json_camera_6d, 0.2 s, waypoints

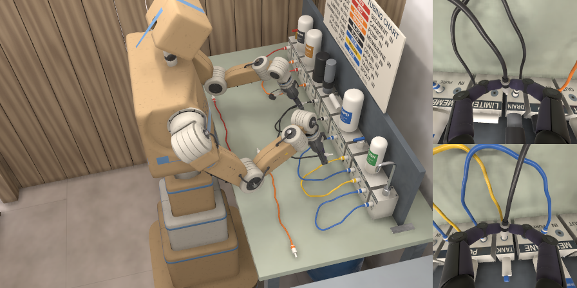R 400 46 1721, 46 53 71, -8 -77 63, 9, tips 0 -13 129, 0 12 130. L 342 -156 1909, 47 54 70, -28 -66 70, 9, tips 0 14 130, 0 -11 131. Base. Camera 1428, -7 -67 -74
{"right": {"position": [0.400, 0.046, 1.721], "rotation": [-0.886, 0.345, 0.311, -0.081, -0.775, 0.627], "gripper": 0.009, "thumb": [0.000, -0.013, 0.129], "index": [0.000, 0.012, 0.130]}, "left": {"position": [0.342, -0.156, 1.909], "rotation": [-0.840, 0.519, 0.157, -0.278, -0.662, 0.696], "gripper": 0.009, "thumb": [0.000, 0.014, 0.130], "index": [0.000, -0.011, 0.131]}, "base": [0.000, 0.000, 0.000]}

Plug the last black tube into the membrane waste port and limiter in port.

{"right": {"position": [0.399, 0.046, 1.720], "rotation": [-0.885, 0.344, 0.315, -0.080, -0.778, 0.624], "gripper": 0.000, "thumb": [0.000, -0.008, 0.127], "index": [0.000, 0.004, 0.126]}, "left": {"position": [0.341, -0.155, 1.908], "rotation": [-0.840, 0.519, 0.159, -0.278, -0.662, 0.696], "gripper": 0.000, "thumb": [0.000, 0.007, 0.126], "index": [0.000, -0.001, 0.125]}, "base": [0.011, 0.003, 0.000]}
